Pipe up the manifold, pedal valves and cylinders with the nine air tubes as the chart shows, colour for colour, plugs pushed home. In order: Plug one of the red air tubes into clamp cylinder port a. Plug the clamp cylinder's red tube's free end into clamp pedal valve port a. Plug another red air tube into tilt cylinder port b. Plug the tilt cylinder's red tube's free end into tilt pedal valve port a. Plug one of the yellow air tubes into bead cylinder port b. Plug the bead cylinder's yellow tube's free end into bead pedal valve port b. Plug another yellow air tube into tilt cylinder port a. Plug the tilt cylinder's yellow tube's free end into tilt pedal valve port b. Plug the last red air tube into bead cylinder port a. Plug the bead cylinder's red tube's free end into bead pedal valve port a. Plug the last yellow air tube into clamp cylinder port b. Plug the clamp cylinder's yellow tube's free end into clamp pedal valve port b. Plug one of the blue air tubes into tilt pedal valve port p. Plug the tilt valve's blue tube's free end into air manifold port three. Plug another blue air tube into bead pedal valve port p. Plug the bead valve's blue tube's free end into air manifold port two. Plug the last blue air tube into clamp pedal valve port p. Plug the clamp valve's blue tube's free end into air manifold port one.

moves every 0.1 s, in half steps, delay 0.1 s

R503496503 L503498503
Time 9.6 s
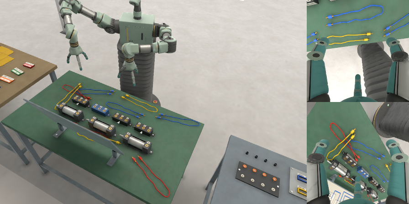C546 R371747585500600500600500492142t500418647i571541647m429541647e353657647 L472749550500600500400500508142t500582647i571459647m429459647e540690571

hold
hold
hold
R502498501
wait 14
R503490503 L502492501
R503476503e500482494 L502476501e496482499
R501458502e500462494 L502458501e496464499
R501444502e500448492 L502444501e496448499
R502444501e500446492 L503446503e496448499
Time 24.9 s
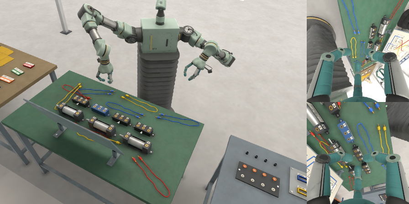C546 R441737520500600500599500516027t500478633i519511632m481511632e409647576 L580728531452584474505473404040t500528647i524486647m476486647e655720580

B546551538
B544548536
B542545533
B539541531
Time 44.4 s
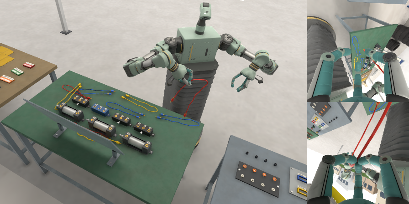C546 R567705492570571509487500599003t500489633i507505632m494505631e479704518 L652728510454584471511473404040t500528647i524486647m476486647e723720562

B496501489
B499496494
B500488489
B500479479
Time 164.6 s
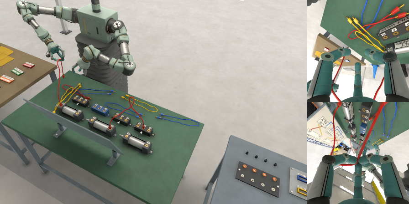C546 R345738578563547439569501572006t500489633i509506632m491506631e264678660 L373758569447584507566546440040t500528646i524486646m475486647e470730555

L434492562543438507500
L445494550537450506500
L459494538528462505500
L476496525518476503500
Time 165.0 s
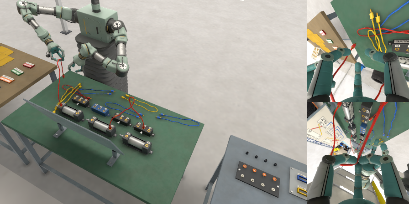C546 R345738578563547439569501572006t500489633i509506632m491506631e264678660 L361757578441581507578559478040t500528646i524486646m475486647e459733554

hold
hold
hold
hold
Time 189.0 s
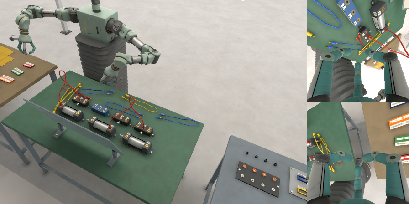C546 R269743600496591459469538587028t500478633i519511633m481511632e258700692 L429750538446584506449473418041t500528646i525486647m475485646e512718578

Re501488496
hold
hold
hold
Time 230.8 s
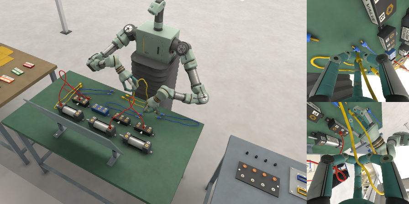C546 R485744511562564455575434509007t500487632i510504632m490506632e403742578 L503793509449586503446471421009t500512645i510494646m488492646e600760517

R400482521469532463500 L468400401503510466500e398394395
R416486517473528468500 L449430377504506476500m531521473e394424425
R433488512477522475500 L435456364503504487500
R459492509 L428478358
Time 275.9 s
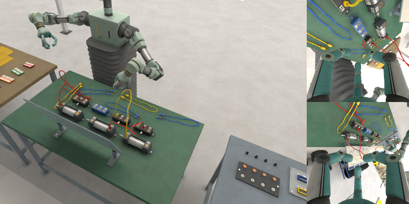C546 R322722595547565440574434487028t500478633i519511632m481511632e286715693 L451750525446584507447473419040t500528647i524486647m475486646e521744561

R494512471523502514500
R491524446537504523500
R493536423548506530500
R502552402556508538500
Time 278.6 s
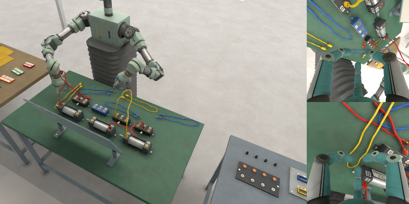C546 R341788546500600500588500452028t500478633i519511632m481511632e313727612 L452750525446584507447473419040t500528647i524486647m475486646e521744561

hold
hold
hold
R500522506500502500500
R503548510500506500500
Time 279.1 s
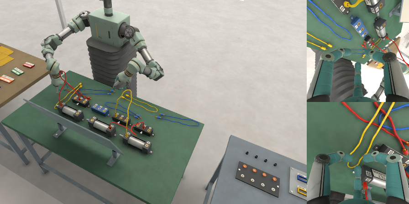C546 R340788547500600500588500452028t500478633i519511632m481511632e313727612 L452750525446584507447473419040t500528647i524486647m475486646e521744561

R504570513500508500500
R504578515500508500500e514540506
R503574512500506500500e514534506
R503566510e515530502
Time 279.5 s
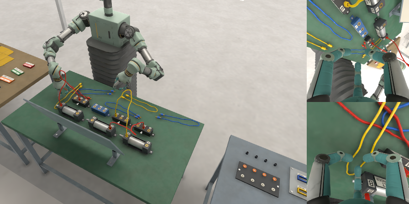C546 R341799548500600500586500449028t500478633i519511632m481511632e314733613 L452750525446584507447473419040t500528647i524486647m475486646e521744561

R502558506
R501550504
R499534504
hold
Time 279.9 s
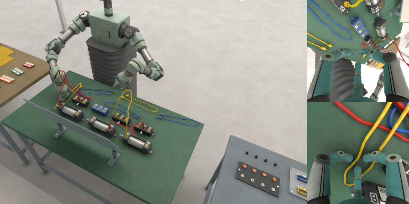C546 R341809549500600501585500448028t500478633i519511632m481511632e316737614 L452750525446584507447473419040t500528647i524486647m475486646e521744561

hold
hold
hold
R501504502t500505500i497498500m503498500
R501508502t500506500i496498500m504498500
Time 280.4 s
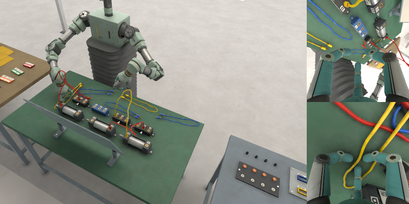C546 R341810549500600500585500448028t500478633i519511632m481511632e317738614 L452750525446584507447473419040t500528647i524486647m475486646e521744561

R501510502i496498500
Rt500503501i496498501m504498501
Rt500502501i497498501
Rt500503501i497498501m503498501
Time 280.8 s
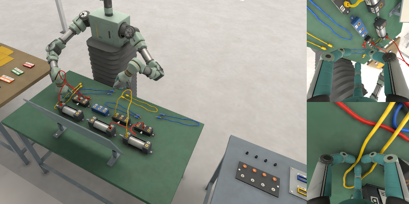C546 R341810548500600500585500448016t500485632i514508632m486508632e317739614 L452750525446584507447472419040t500528647i524486647m475486646e521744561

Rt500503501i497498501m504498501
Rt500503501i497498501
Rt500503501i496498501m504498501
Rt500504500m504498500
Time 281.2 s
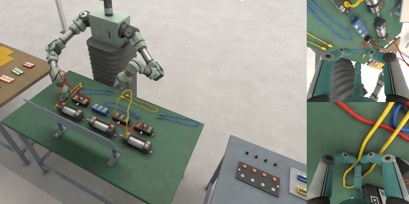C546 R341810548500600500585500448011t500488632i512507632m488507632e317739614 L452750525446584507447473419040t500528647i524486647m475486646e521744561

Rt500499500i499500500m502499500
Rt500502499i496498498m504498498
Rt500504497i493497496m506496496
R498510507500502500500m506496496
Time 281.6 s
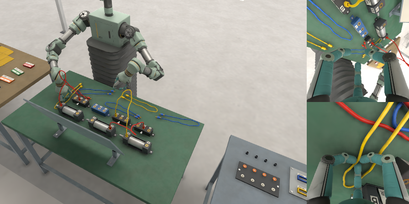C546 R341810548500600500585500448009t500488632i512506632m489506632e317739614 L452750525446584507447473419040t500528647i524486647m475486646e521744561

hold
R500508506m505497497
hold
hold
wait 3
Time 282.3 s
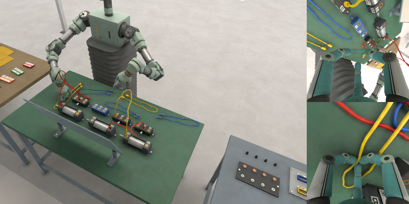C546 R341810548500600499585500447007t500489631i510506631m490506631e317739614 L452750525446584507447473419040t500528647i524486647m475486646e521744561

R500506506
R500498506
R500488506
R500478506
R499470504t500504498
R499464504
R499466504
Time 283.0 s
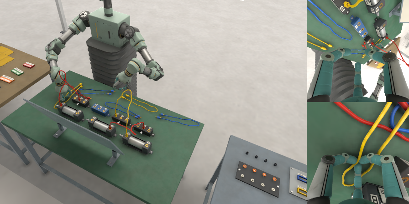C546 R341809549500600500585500447007t500489632i510506632m490506632e316738614 L452750525446584507447473419040t500528647i524486647m475486646e521744561

R501474502
hold
R501492502
hold
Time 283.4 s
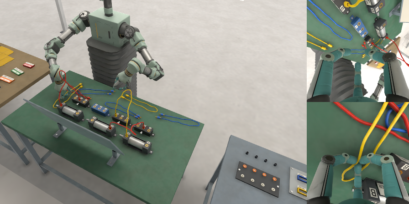C546 R341804549500600500585500447007t500489632i510506632m490506632e315735614 L452750525446584507447473419040t500528647i524486647m475486646e521744561

hold
hold
R497482513
R497466526
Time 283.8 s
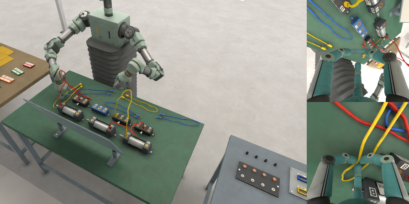C546 R341804549500600500585500447007t500489632i510506632m490506632e315735614 L452750525446584507447473419040t500528647i524486647m475486646e521744561

R494460552
R490462575500498500500
R488458591499496498500
R489444588499492496500
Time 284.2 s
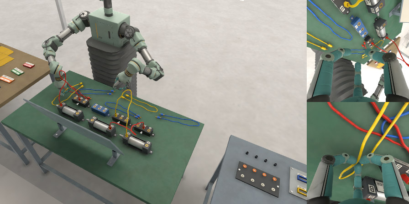C546 R340799555500600500585500447007t500489632i510506632m490506632e309733618 L452750525446584507447473419040t500528647i524486647m475486646e521744561

R493410566495482491500
R501376541492470488500
R512350520487458483500
R525338508484448481500
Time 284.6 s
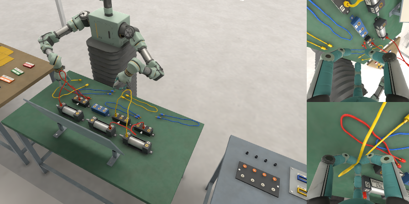C546 R339787566503600497589496454007t500489632i510506632m490506632e300727627 L452750525446584507447473419040t500528647i524486647m475486646e521744561

R539334500478442479500
R553336498473436478500
R562338497469434479500
R567342496467432480500
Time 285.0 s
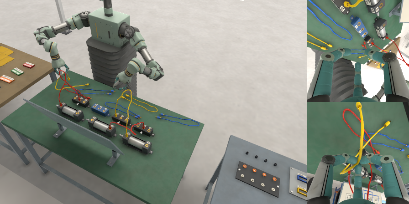C546 R345762566516598489597483483007t500489632i510506632m490506632e296715629 L452750525446584507447473419040t500528647i524486647m475486646e521744561

R575346494464430481500
R585354493458430483500 L497498505
R597370492454430484500 L484500519501500502500
R607386491450430485500 L468502536501500504500
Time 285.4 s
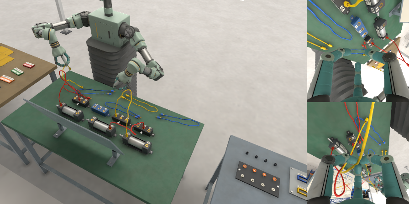C546 R357738564532593480593473524007t500489632i509506632m490506632e296707627 L452750525446584507447473419040t500528647i524486647m475486646e521744561

R618406490447432488500 L447506556500498508500
R625422488445434488500 L430508571501498510500e465544508
R623438489445440490500 L424508577501498510500e458548507
R615450489448448494500 L426506577503500510500e456546506
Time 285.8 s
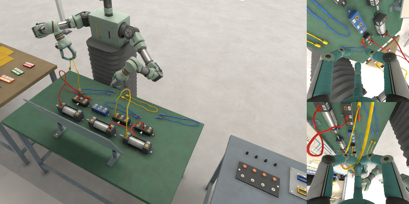C546 R375722562547583470575480563007t500489632i509506632m490506632e300705620 L445751531443582506449471419040t500528647i524486647m475486646e519748563

R593462491457460495500 L437506565502500508500
R571472495466470497500 L452504551502500508500
R543482498478482496500 L470502533
hold
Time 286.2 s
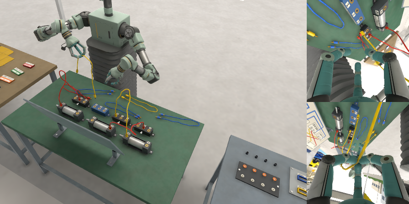C546 R392715559558573464556496583007t500489632i509507632m490506632e306706613 L434752542440579507451470419040t500528647i524486647m475486646e513754564

hold
R501496504
hold
hold
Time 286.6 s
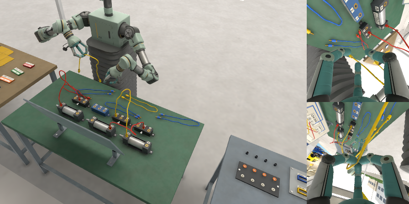C546 R394714559560571463553500585007t500489632i509507632m490506632e307707612 L432753543439579507451469418040t500528647i524486647m475486646e512755564

hold
L499496502
L497496503
hold
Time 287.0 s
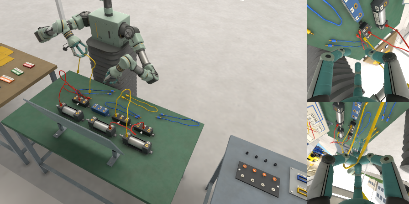C546 R394714559560570463553500585007t500489632i509507632m490506632e307707612 L432753543439579507451469418040t500528647i524486647m475486646e512755564

hold
hold
hold
hold
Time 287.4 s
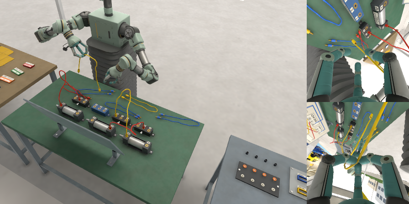C546 R394714559560571463553500585007t500489632i509507632m490506632e307708612 L432752543439579507451469418040t500528647i524486647m475486646e512755564

hold
hold
hold
hold
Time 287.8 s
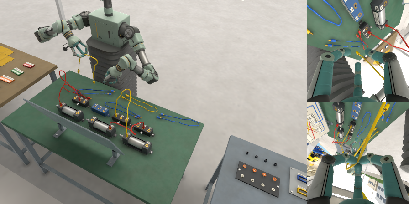C546 R394714559560571463553500585007t500489632i509507632m490506632e307707612 L432752543439579507451469418040t500528647i524486647m475486646e512755564

hold
hold
hold
hold
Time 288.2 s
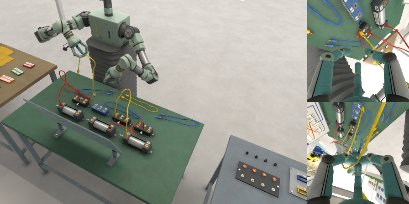C546 R394714559560571463553500585007t500489632i509507632m490506632e307707612 L432752543439579507451469418040t500528647i524486647m475486646e512755564

hold
hold
hold
hold
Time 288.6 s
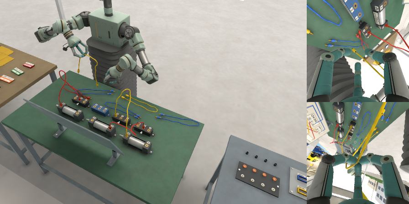C546 R394714559560571463553500585007t500489632i509507632m490506632e307707612 L432752543439579507451469418040t500528647i524486647m475486646e512755564

hold
hold
hold
hold
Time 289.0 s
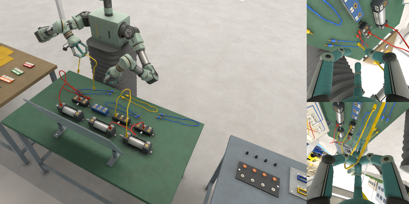C546 R394714559560571463553500585007t500489632i509507632m490506632e307707612 L432752543439579507451469418040t500528647i524486647m475486646e512755564

hold
hold
hold
hold
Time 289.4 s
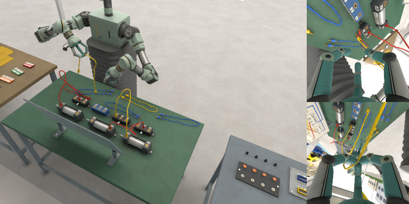C546 R394714559560571463553500585007t500489632i509507632m490506632e307707612 L432752543439579507451469418040t500528647i524486647m475486646e512755564

hold
hold
hold
hold
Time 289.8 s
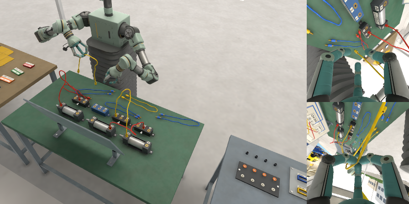C546 R394714559560571463553500585007t500489632i509507632m490506632e307707612 L432752543439579507451469418040t500528647i524486647m475486646e512755564

hold
hold
hold
hold
